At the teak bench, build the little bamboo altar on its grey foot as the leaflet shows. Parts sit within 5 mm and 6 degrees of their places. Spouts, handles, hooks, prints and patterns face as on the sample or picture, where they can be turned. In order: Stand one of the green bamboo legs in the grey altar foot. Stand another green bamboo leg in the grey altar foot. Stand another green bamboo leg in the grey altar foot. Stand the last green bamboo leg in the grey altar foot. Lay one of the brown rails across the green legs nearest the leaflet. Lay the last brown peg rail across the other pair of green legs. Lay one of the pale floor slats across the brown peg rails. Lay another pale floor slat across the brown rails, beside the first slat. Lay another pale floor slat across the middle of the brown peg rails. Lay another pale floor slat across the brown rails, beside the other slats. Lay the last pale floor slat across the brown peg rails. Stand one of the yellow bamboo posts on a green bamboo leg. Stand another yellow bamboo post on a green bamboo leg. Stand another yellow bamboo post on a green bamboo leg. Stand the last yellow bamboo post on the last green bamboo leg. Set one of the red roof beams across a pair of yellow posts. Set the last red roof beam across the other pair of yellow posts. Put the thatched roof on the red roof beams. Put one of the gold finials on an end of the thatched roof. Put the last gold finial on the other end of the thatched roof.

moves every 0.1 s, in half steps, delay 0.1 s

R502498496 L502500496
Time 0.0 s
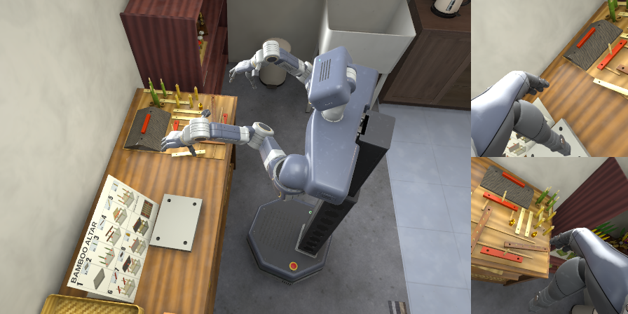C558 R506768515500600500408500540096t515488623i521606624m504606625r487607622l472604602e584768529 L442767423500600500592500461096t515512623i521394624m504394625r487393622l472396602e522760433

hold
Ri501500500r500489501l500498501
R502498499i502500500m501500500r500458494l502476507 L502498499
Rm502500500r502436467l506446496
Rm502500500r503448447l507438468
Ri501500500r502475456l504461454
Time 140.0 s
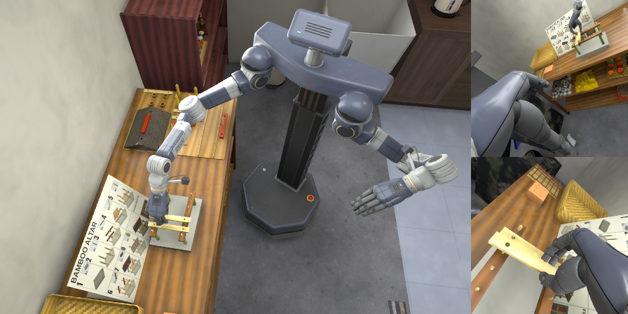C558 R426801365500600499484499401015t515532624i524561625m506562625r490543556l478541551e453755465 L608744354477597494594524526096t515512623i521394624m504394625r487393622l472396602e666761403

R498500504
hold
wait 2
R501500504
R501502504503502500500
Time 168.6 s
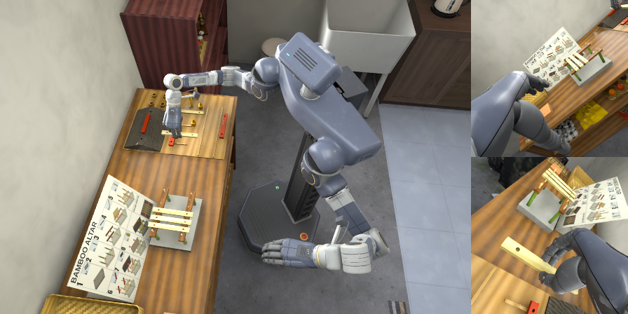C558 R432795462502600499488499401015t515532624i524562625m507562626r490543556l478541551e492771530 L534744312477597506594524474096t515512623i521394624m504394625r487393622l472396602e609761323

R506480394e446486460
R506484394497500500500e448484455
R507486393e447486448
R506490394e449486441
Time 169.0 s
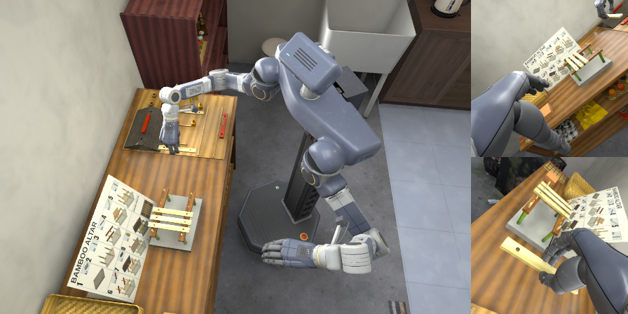C558 R432791438502600498488499401015t515532624i524562625m507562626r490543556l478541551e480768521 L534744312477597506594524474096t515512623i521394624m504394625r487393622l472396602e609761324

R506492394e452486436
R507494393498502501500e455484430
R508498394497502500500e460484426
R507502396e464484422
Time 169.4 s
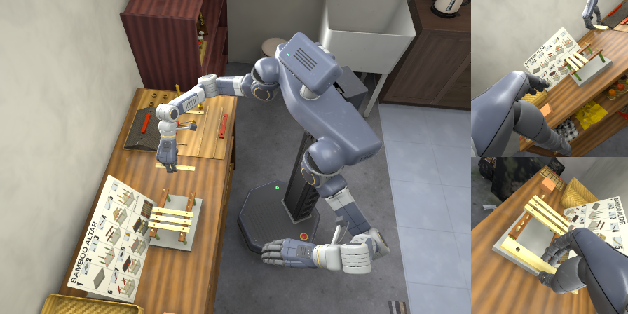C558 R433790414502600498487498401015t515532624i524562625m507562626r490543556l478541551e468765508 L534744312477597506594524474096t515512623i521394624m504394625r487393622l472396602e609761324

R506508394e469486416
R506516394e476490415
R507524401e486494417
R505536424e496504435
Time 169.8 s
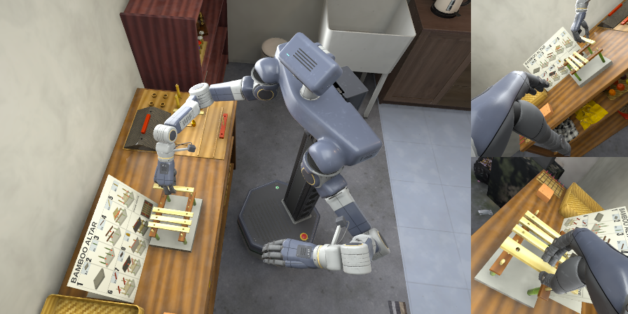C558 R433793391503600498487498401015t515532624i524562625m507562626r490543556l478541551e461761490 L534744312477597506594524474096t515512623i521394624m504394625r487393622l472396602e609761324

R502544448
R502536475
R502520496
hold
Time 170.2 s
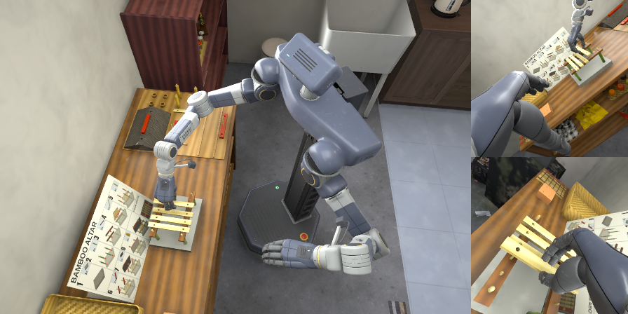C558 R433801380502600498487498401015t515532624i524562625m507562626r490543556l478541551e460763479 L534744312477597507594524474096t515512623i521394624m504394625r487393622l472396602e609761324

R501502504
R501500502499500498500
hold
hold
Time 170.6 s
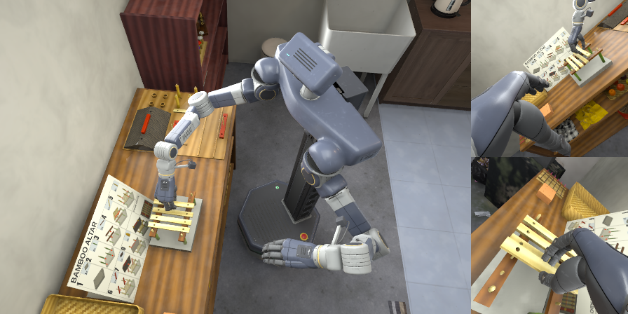C558 R433801380503600497487497401015t515532624i524562625m507562626r490543556l478541551e460764479 L534744312477597506594524474096t515512623i521394624m504394625r487393622l472396602e609761324

R501500504501500502500
R501502507501502504500
R501506507502502506500
R502510506502500506500
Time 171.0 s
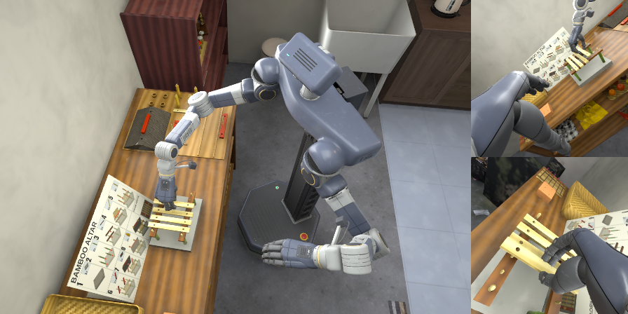C558 R433802381501600498486498401015t515532624i524562625m507562626r490543556l478541551e461764479 L534744312477597507594524474096t515512623i521394624m504394625r487393622l472396602e609761324

R503512503
R500512503501502502500
R500512503
R500510503
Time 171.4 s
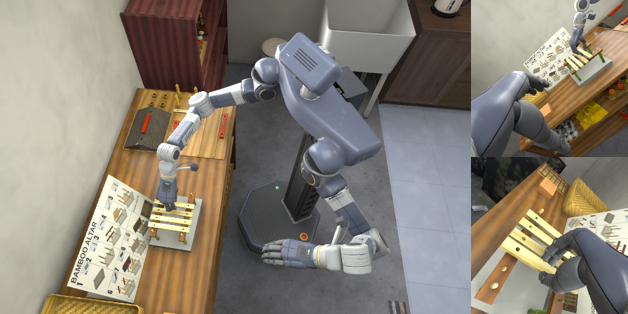C558 R433805381499600500486499401015t515532624i524562625m507562626r490543556l478541551e461765480 L534744312477597507594524474096t515512623i521394624m504394625r487393622l472396602e609761324

R501508504
R503504503
R501502502
R501500502
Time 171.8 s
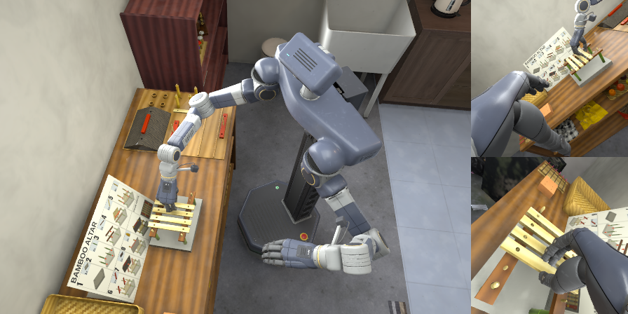C558 R433807381499600500485499401015t515532624i524562625m507561625r490543556l478541551e461766480 L534744312477597507594524474096t515512623i521394624m504394625r487393622l472396602e609761324

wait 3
Rt501514496i499493498m499492497
Rt500505499i500497499m500497499
Rt500499500i500501500m500501500
Rt500498500i500503500m500502500
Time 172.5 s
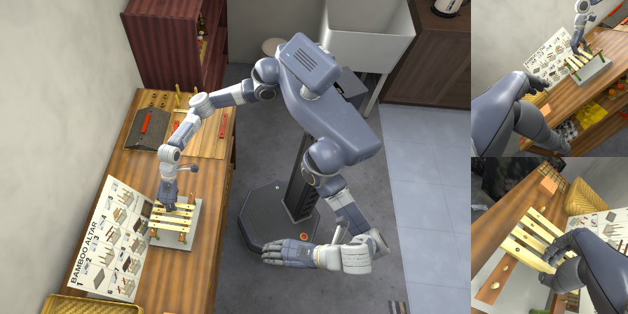C558 R433807381499600499486499401016t515531625i524562625m506561625r490543556l478541551e461766480 L534744312477597507594524474096t515512623i521394624m504394625r487393622l472396602e609761324

Rt500498499i500504500m500504500
Rm500503500
Rt500499500
hold
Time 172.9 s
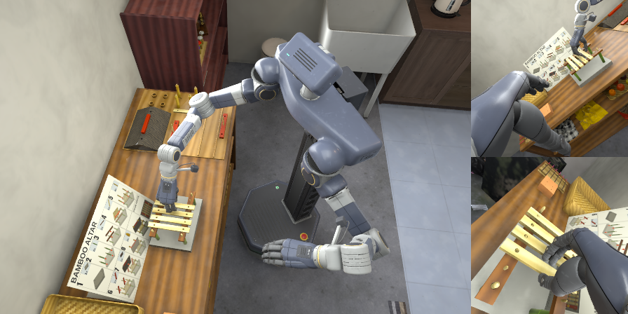C558 R433807381499600500485499401021t515528624i524565625m506564625r490543556l478541551e461766480 L534744312477597506594524474096t515512623i521394624m504394625r487393622l472396602e609761324

R501498502i500502500m500503500
R501492502m500503501
R500480503i500502501
R501456507i500500501r500500501l500500501e490476504
R499436520t500498500i500501501m500502500r500500503l500499503e486468515
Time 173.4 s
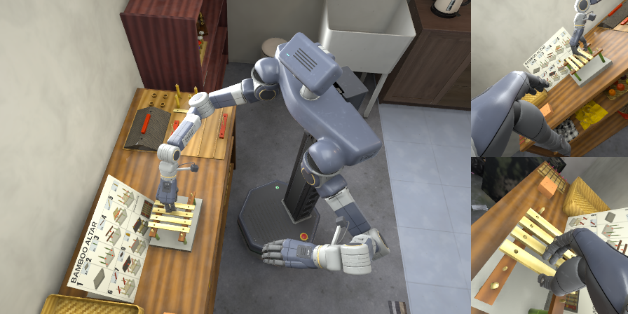C558 R433805381499600500486499401024t515528625i524567625m506566626r490543556l478541551e461765480 L534744312477597507594524474096t515512623i521394624m504394625r487393622l472396602e609761324

R496440554m500501500r500499504l501497504
R493454586r500498507l501498505
R492472606500498500500r500499504l500499503
R493486610r500501503l500500502e521510582
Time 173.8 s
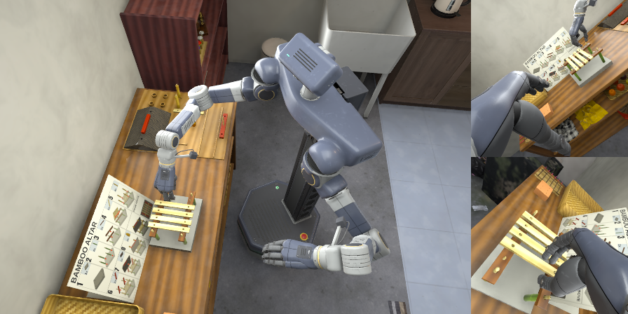C558 R432793391498600499485499401026t515526625i524567626m506568626r490541560l479539555e460761488 L534744312477597507594524474096t515512623i521394624m504394625r487393622l472396602e609761324

R491496609r500500502l500500502e529512581
R491502609e535516576
R491506609l501500502e539518572
R491508609r500500502l501500502e544516568
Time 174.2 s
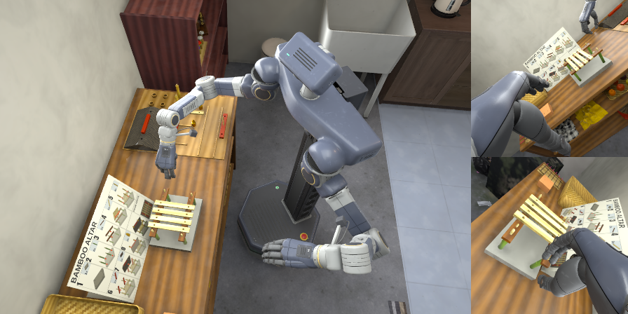C558 R431792415498600499486499401027t515526625i524567626m506568626r490541564l478539558e467764506 L534744312477597507594524474096t515512623i521394624m504394625r487393622l472396602e609761324

R493510610r500500502e546514561
R491512609r500499501e549514556
R493514607e548512549
R493516607500498497500e547510544
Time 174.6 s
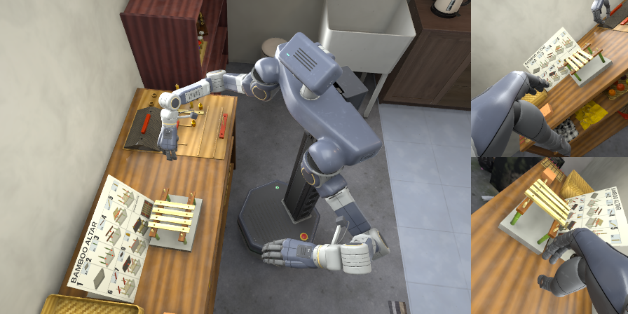C558 R430794438498600499486499401027t515526625i524567626m506568626r490541566l479539560e478768520 L534744312477597507594524474096t515512623i521394624m504394625r487393622l472396602e609761324

R490518607
R490518607
R492520606
R492520606e538500528
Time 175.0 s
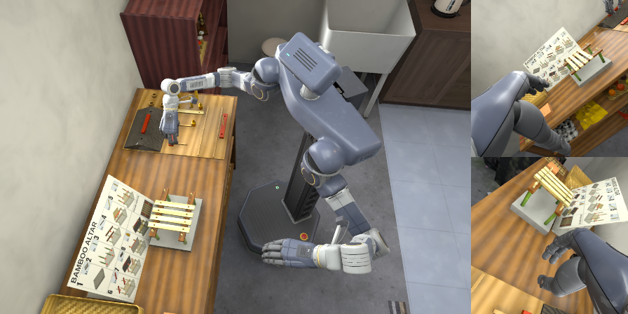C558 R429798462499600499487499401027t515526625i524567626m506568626r490540566l479539560e490771528 L534744312477597507594524474096t515512623i521394624m504394625r487393622l472396602e609761324

R493522604e534494526
R493524604e530494522
R493528604e523496517
R492530606e518494514
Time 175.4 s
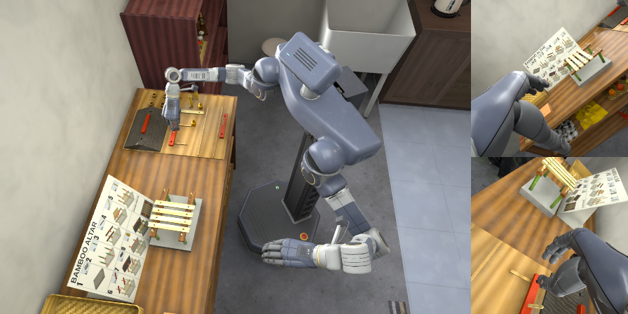C558 R428803484499600499487499401027t515526625i524567626m506568626r490540566l479539560e498771534 L534744312477597506594524474096t515512623i521394624m504394625r487393622l472396602e609761324

R492530603e511492512
R492532603503498500500e504488510
R493536602e498488507
R493540599e491486505
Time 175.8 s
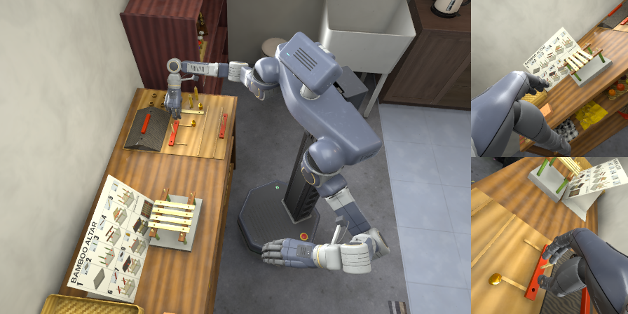C558 R426810507500600499488499401027t515526625i524567626m506568626r490540566l479539560e501770536 L534744312477597506594524474096t515512623i521394624m504394625r487393622l472396602e609761324

R492546594e484484500
R493552589e475484495
R495554571
R498552547
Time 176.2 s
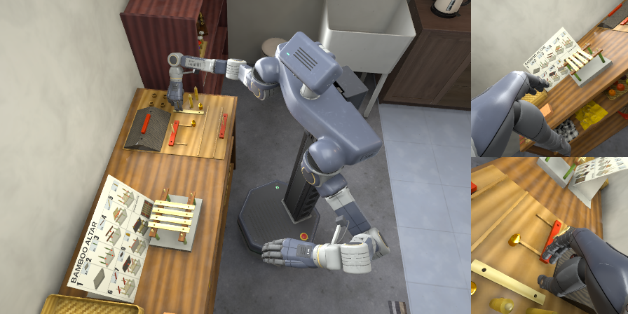C558 R425820528500600500488500401027t515526625i524567626m506568626r490540566l479539560e498766537 L534744312477597506594524474096t515512623i521394624m504394625r487393622l472396602e609761324

R500538524
R501520507
R503506500
hold
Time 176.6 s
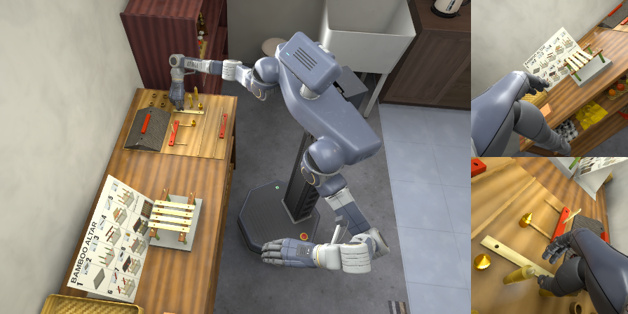C558 R425829535500600500488500401027t515526625i524567626m506568626r490540566l479539560e494766534 L534744312477597506594524474096t515512623i521394624m504394625r487393622l472396602e609761324

hold
R500500500
hold
hold
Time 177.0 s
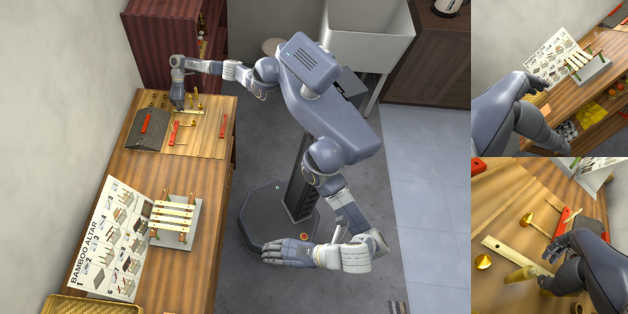C558 R425829535500600500488500401027t515526625i524567626m506568626r490540566l479539560e494766534 L534744312477597506594524474096t515512623i521394624m504394625r487393622l472396602e609761324

hold
hold
R503504500
R504510499
R503520497
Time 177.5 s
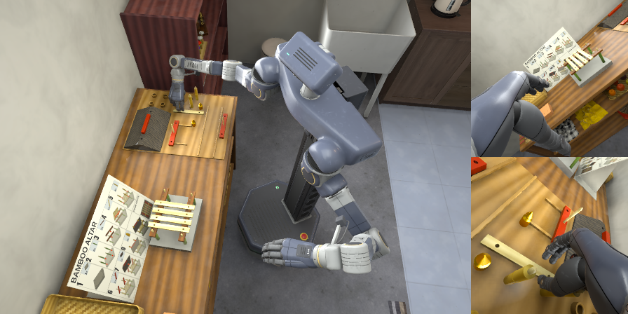C558 R425830534500600500488500401027t515526625i524567626m506568626r490540566l479539560e494766534 L534744312477597506594524474096t515512623i521394624m504394625r487393622l472396602e609761324

R502526499
R503526500500502500500
R503524500
R503518500
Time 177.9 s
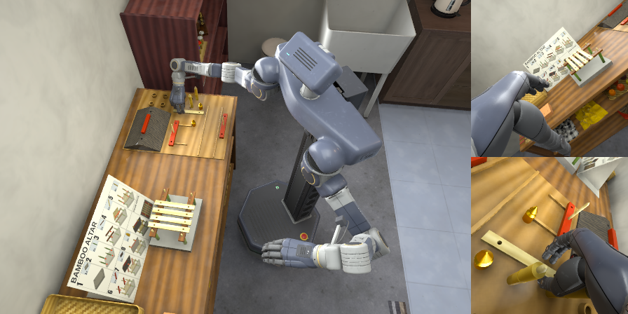C558 R425835534500600500487500401027t515526625i524567626m506568626r490540566l479539560e493768533 L534744312477597506594524474096t515512623i521394624m504394625r487393622l472396602e609761324

R502510499t500506500i500493500m500495500
R501504502m500494500
Rt500506499i500492499m500494499
Ri500491499m500494499
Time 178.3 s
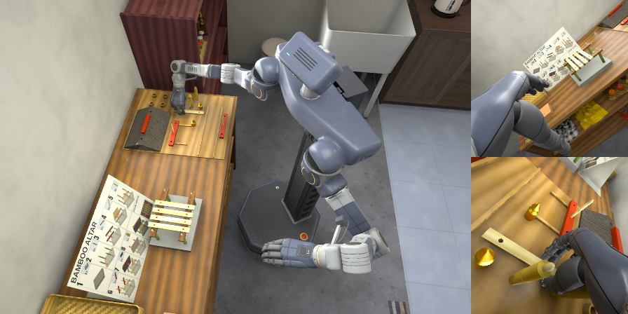C558 R425837534500600500487500401018t515530625i524563626m506563626r490540566l479539560e492769532 L534744312477597506594524474096t515512623i521394624m504394625r487393622l472396602e609761324

Rt500505499i499495499m500497499
Rt501513497i498494498m500495498r500501498l500501498
Rt502521494i498492497m499493497r500500497l500500497
Rt503522492i498491496m499492496l501500497
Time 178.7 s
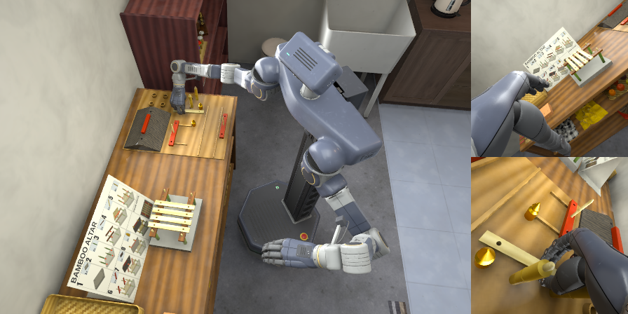C558 R425837534500600500487500401016t514530625i524560626m507561625r490540565l479539559e492769532 L534744312477597506594524474096t515512623i521394624m504394625r487393622l472396602e609761324

R502500499t503522493i498489496m499491496r500500497l501500497
Rt503521493r500500497
Rl500500498
R501494502t503520493r500500497l500500498
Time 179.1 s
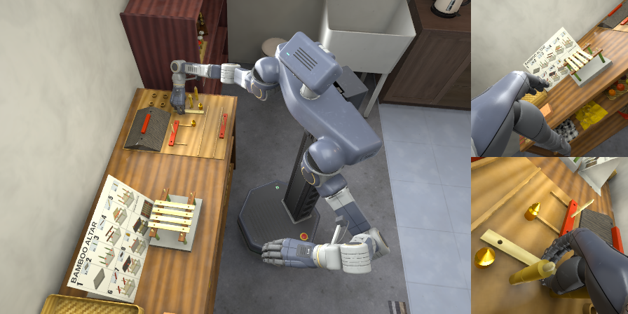C558 R425837534500600500487500401015t515531624i524561626m506561625r490540561l479539555e492769532 L534744312477597506594524474096t515512623i521394624m504394625r487393622l472396602e609761324

R503486500
R502462499r500501497l500501498
R502432496e518484524
R503416476e524484527
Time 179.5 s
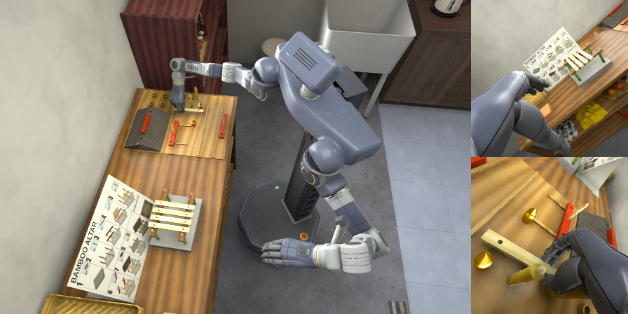C558 R425832534500600500487500401015t515531624i524561626m506561625r491541558l479540553e493768533 L534744312477597506594524474096t515512623i521394624m504394625r487393622l472396602e609761324

R505418445499500498500r499501499l500501499
R507430420
R506442407
R507450401497502500500r500501499l500501499e510512499
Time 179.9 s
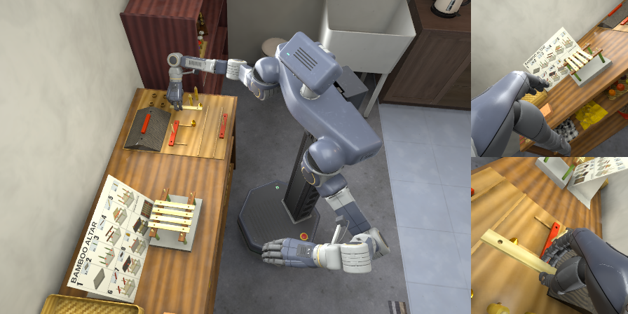C558 R425815521500600500487500401015t515531624i524561626m506561625r490541557l478541552e499767537 L534744312477597506594524474096t515512623i521394624m504394625r487393622l472396602e609761324

R507456398e503508497
R508462397e495508491
R507466396500502500500e485508486
R507468396e481506485
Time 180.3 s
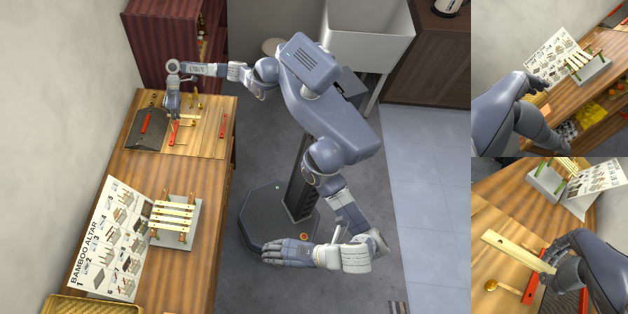C558 R426806498500600500486500401015t515531624i524561626m506561625r490542556l478542551e500769536 L534744312477597506594524474096t515512623i521394624m504394625r487393622l472396602e609761323

R506470394497502500500e474504483
R506472394e469502480
R508474394499502498500e463498476
R508476394
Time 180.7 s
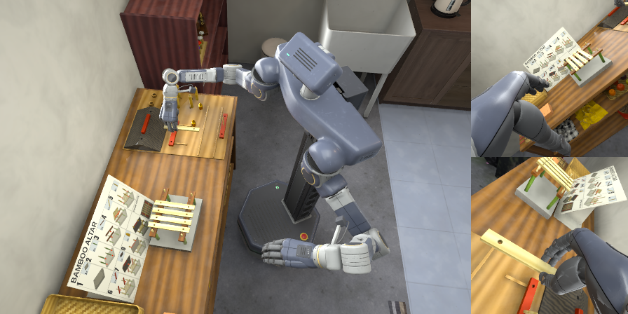C558 R426800475501600499485499401015t515531624i524561626m506561625r490542556l478542551e494770532 L534744312477597506594524474096t515512623i521394624m504394625r487393622l472396602e609761323

R507478393
R506478394498502501500
R506480394e453488461
R507482393497502500500e450482458
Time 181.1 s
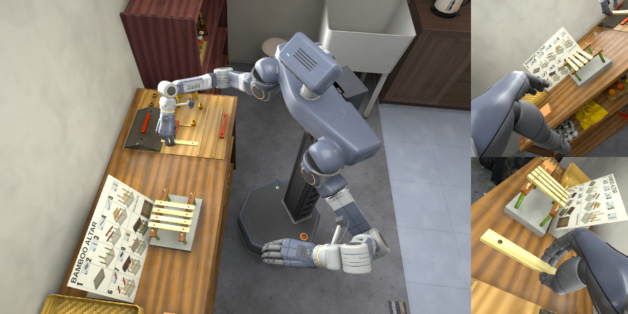C558 R426795451501600499484499401015t515531624i524561626m506561625r490542556l478542551e484769525 L534744312477597506594524474096t515512623i521394624m504394625r487393622l472396602e609761324

R507484393
R507488393500502500500
R507490393
R507494393497502500500e456484432
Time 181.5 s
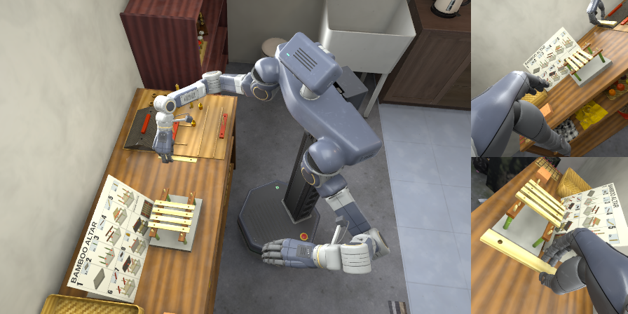C558 R426793427502600499482499402015t515531624i524561626m506561625r490542556l478542551e473766515 L534744312477597506594524474096t515512623i521394624m504394625r487393622l472396602e609761324

R507496393e461484428
R507504393498502501500e467488423
R506512394e471488419
R506522407e481494426
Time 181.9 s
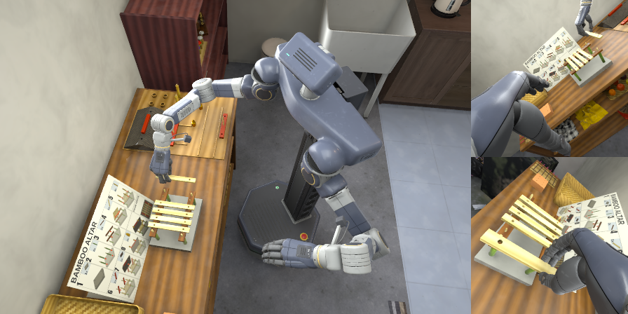C558 R427793403502600498481498402015t515531624i524561626m506561625r490542556l478542551e463762499 L534744312477597506594524474096t515512623i521394624m504394625r487393622l472396602e609761324

R506536431e492506443
R504538459497502500500
R501526486
R500512500
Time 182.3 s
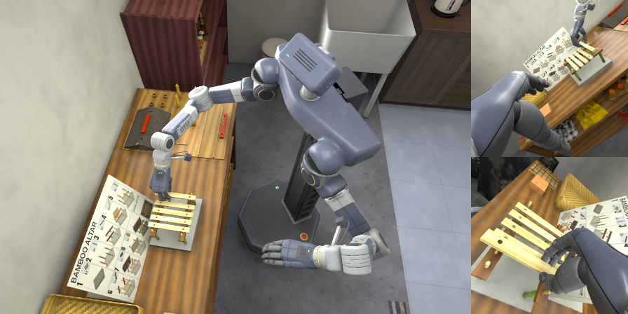C558 R427800389502600498481498402015t515531624i524561626m506561625r490542556l478542551e460762486 L534744312477597507594524474096t515512623i521394624m504394625r487393622l472396602e609761324

hold
hold
hold
R501502504501500502500
R501506504503498500500
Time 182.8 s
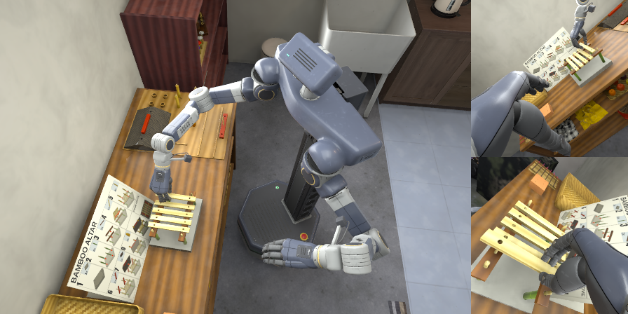C558 R427801389502600497481498402015t515531624i524561626m506561625r490542556l478542551e461763486 L534744312477597506594524474096t515512623i521394624m504394625r487393622l472396602e609761324

R501508504503498500500
R501510504504498502500
R501512504
R501514504
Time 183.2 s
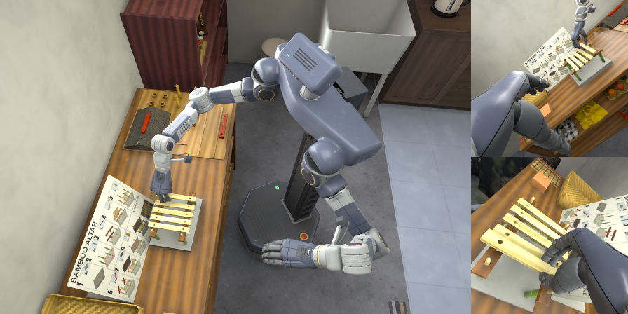C558 R427803390501600500482500402015t515531624i524561626m506561625r490542556l478542551e461763485 L534744312477597507594524474096t515512623i521394624m504394625r487393622l472396602e609761324

R500514503
R500512503
R503508503
R503504503
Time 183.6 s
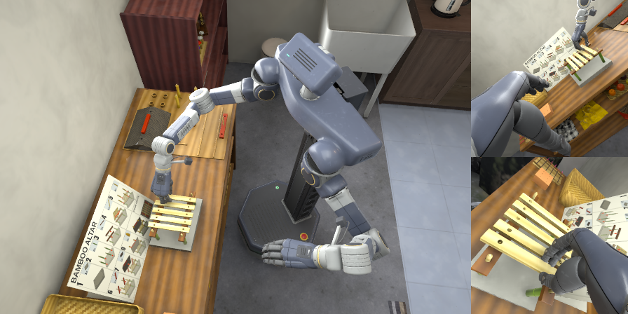C558 R427806390501600500482501402015t515531624i524561626m506561625r490542556l478542551e461765485 L534744312477597507594524474096t515512623i521394624m504394625r487393622l472396602e609761324

hold
hold
Rt501510497i499494498m500496498
Rt500501500i500499500m500500501
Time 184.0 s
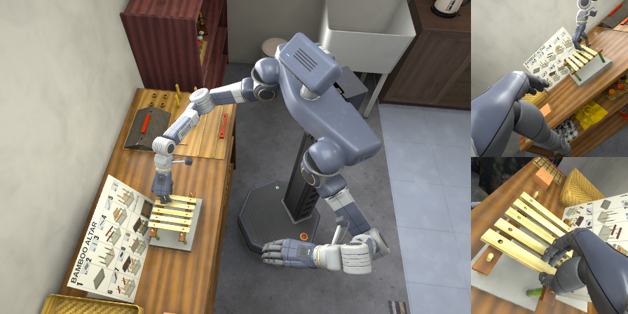C558 R427807390501600500482500402015t515531624i524561626m506561625r490542556l478542551e462765485 L534744312477597506594524474096t515512623i521394624m504394625r487393622l472396602e609761324

Rt500499500i500502500m500502500
Rt500498500i500503500m500503500
Rt500498500i500504500m500504500
hold
